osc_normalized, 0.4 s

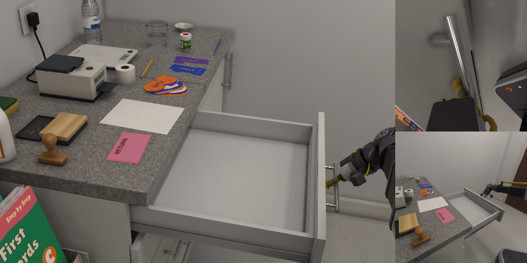R 587 -380 753, 45 45 -77, -54 -55 -64, 40. Camera 3 389 1459, 72 -45 -52, -52 -85 2

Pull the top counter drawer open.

[-0.018, -0.018, 0.126, 0.000, 0.000, 0.000, -1.00]
